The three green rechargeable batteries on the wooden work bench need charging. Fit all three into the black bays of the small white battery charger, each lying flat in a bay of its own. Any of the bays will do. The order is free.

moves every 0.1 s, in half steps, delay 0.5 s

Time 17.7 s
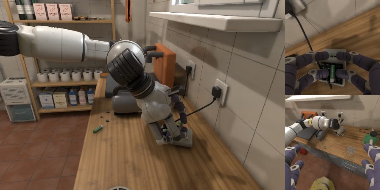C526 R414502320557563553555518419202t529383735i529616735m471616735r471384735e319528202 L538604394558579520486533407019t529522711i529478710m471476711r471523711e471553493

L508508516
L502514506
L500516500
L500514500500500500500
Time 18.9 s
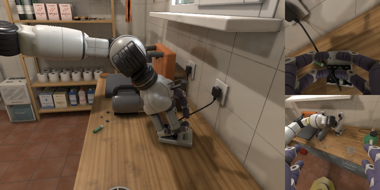C526 R413502320557563553555518419202t529383735i529616735m471616735r471384735e319528202 L541603398558580515477534409019t529522711i529478710m471477711r471519708e468550500

L500514500r500511507
L501514502r500512507
L501514504r500513508
L502514506r500514508
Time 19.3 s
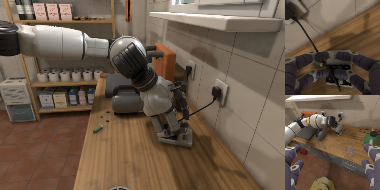C526 R413502320557563553555518419202t529383735i529616735m471616735r471384735e319528202 L540605398558580515477534409019t529522711i529478710m471477711r471518708e468551500

Lr500515508
Lr500515508
Lr500515508
Lr500515509
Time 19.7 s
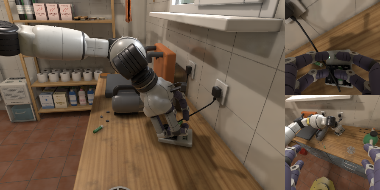C526 R413502320557563553555518419202t529383735i529616735m471616735r471384735e319528202 L540605398558580515477533409019t529522711i529478710m471477711r471518708e468551501

L501514502r500516509
L501504502
L501492502r500516509
L502488499r500516508
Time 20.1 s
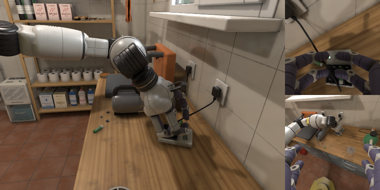C526 R413502320557563553555518419202t529383735i529616735m471616735r471384735e319528202 L541604399557581515477533408019t529522711i529478710m471477711r471520709e468551501

L500484497r500513506
L493476498502504499500r500508503
L481464503503508503500r500503500
L465456511504516507500r500493496
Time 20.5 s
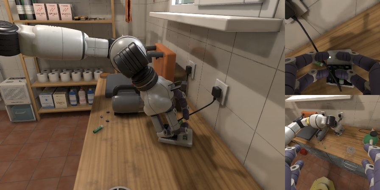C526 R413502321557563553555518419202t529383735i529616735m471616735r471384735e319528202 L541604400557581515477533409019t529522711i529478710m471477711r471523711e468550502

L452454517506526513500r500489494
L434458524507540518500r500489495
L418466529509548521500
L403482534512556521500r500497498
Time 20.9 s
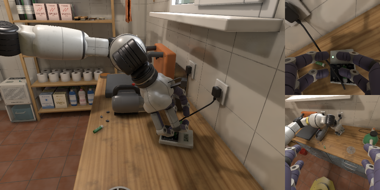C526 R414502320557563553555518419202t529383735i529616735m471616735r471384735e319528202 L540599399558580514475534410019t529522711i529478710m471477711r471535718e468548502

L395492533515564521500
L395502533517564520500
L392504533518566522500
L395510530519566520500
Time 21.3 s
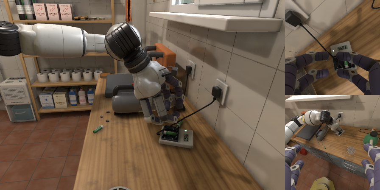C526 R414502320557563553555518419202t529383735i529616735m471616735r471384735e319528202 L528591403553584506453535419019t529522711i529478710m471477711r471524712e463543514

L395516527521566519500
L395522524521566516500
L397524520523566515500
L400532518526564515500
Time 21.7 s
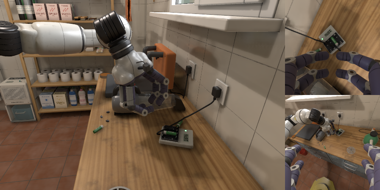C526 R413502320557563553555518419202t529383735i529616735m471616735r471384735e319528201 L506590409543590494419535452019t529522711i529478710m471477711r471523710e454538529

L408538514526558515500
L419544512523550515500e510502490
L432544509519542513500
L453540506513530510500
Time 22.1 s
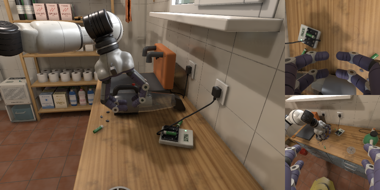C526 R413502320557563553555518419202t529383735i529616735m471616735r471384735e319528201 L484593414530595491405531501019t529522711i529478710m471477711r471523710e447536537

L467534501511520507500
L484524500507510505500
L493514501
hold
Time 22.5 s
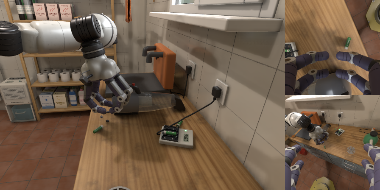C526 R413502320557563553555518419202t529383735i529616735m471616735r471384735e319528202 L466601417521598496411521542019t529522711i529478710m471477711r471523710e448536536

hold
hold
L502508499
L503520497
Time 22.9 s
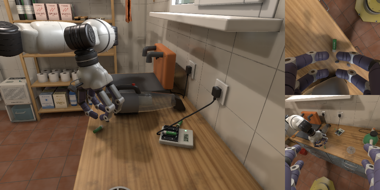C526 R413502320557563553555518419202t529383735i529616735m471616735r471384735e319528202 L460607417518598500417515554019t529522711i529478710m471477711r471523710e450538534

L503530497500500503500
L503534497
L502536496
L500536497499502498500
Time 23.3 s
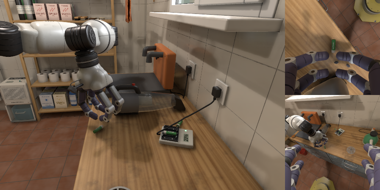C526 R413502320557563553555518419202t529383735i529616735m471616735r471384735e319528202 L460607417517599500417514554019t529522711i529478710m471477711r471523710e449538535

L500530500
L498522501
hold
L500508500r500502502
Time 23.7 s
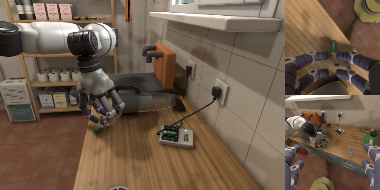C526 R413502320557563553555518419202t529383735i529616735m471616735r471384735e319528202 L461614417515599500417513554019t529522711i529478710m471477711r471523710e450540534

Lr500503503
Lt500501501
Lr500503504
Lt500497501i500505500m500505500r500499503
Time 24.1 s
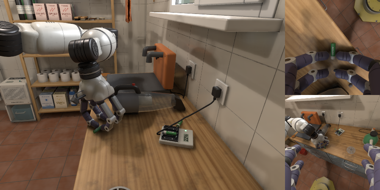C526 R413502321557563553555518419202t529383735i529616735m471616735r471384735e319528202 L461619417516599500417514555019t529522710i529478710m471477711r471521708e449541535

L500502500t500496501r500497502
L500496500t500496501i500505500m500505500r500497502
Lt500496500i500505500m500505500r500496501
Lt500496500i500505500m500505500r500496501
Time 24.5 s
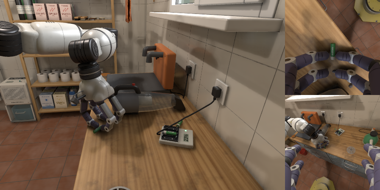C526 R413502320557563553555518419202t529383735i529616735m471616735r471384735e319528202 L461619416516599500417514555019t529522710i529478710m471477711r471521709e449541535

L500500500t500496500i500505500m500505500r500495500
Lt500501500i500500499m500505500r500495500
Lt500500499i500502499m500501500r500499500
Lt500497497i500505497m500502498r500498498
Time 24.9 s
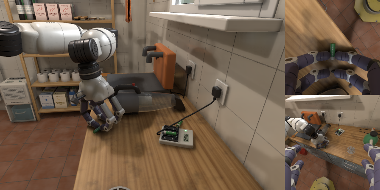C526 R414502320557563553555518419202t529383735i529616735m471616735r471384735e319528202 L461618416516599500417514555009t529518711i529483710m471482711r471517710e449541535

L500500500t500496498m500503498r500497498
Li500506498m500503498r500497498
Lt500496498i500506497m500504498r500497498
Li500507497r500496498
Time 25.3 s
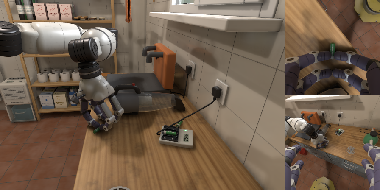C526 R413502320557563553555518419202t529383735i529616735m471616735r471384735e319528202 L460618416516599499417514555007t529517711i529484711m471488711r471512711e449541535

L500498500t500495498i500508496m500504498
L500494500t500495497m500505497r500495497
L500488500t500494497i500510495m500506497r500494497
L502482499
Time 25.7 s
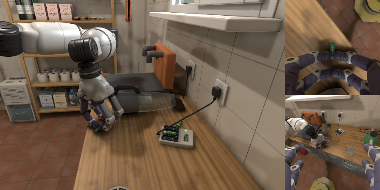C526 R413502320557563553555518419202t529383735i529616735m471616735r471384735e319528202 L460618416516599499417514555006t529516711i529485711m471489710r471511710e449541535

L506472501499494498500
L514460501497486497500
L529448504492472494500
L548442504485456489500
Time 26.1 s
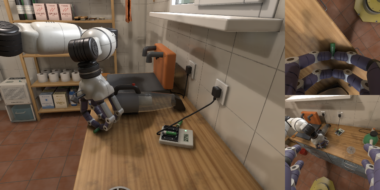C526 R413502320557563553555518419202t529383735i529616735m471616735r471384735e319528202 L460617416516599499417514555006t529516711i529485711m471489709r471511709e449540535

L566446505479438487500
L581454503473426489500
L589470501468418493500
L594484497463416497500
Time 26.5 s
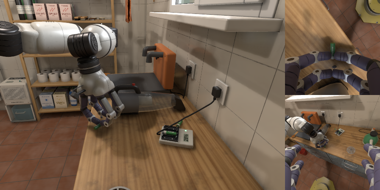C526 R413502320557563553555518419202t529383735i529616735m471616735r471384735e319528202 L462611417518598499414516549006t529516711i529485711m471489709r471511709e449539535

L596496493461414503500
L599502491459416510500
L601510487460418518500e500496500
L599516485464420522500
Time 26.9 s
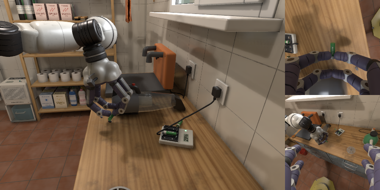C526 R413502320557563553555518419202t529383735i529616735m471616735r471384735e319528202 L477600417527596494404527502006t529516711i529485711m471489709r471511709e445536539

L591518484468428524500
L579522486474438525500
L561522489480452519500
L540518492487468513500
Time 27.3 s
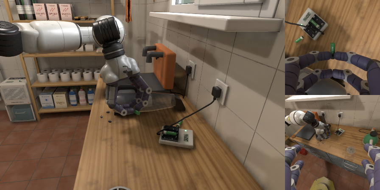C526 R413502320557563553555518419202t529383735i529616735m471616735r471384735e319528202 L497599415527595486421513440006t529516711i529485711m471489709r471511709e445536540

L520512496493484504500
L506508498
L500504500
hold
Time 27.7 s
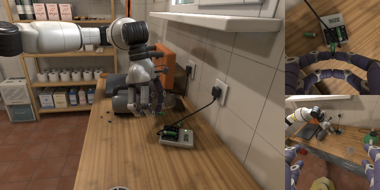C526 R413502321557563553555518419202t529383735i529616735m471616735r471384735e319528202 L514603412517596477461486409006t529516711i529485711m471489709r471511709e449538536

hold
hold
L511506494500494500500
L523510486500488500500
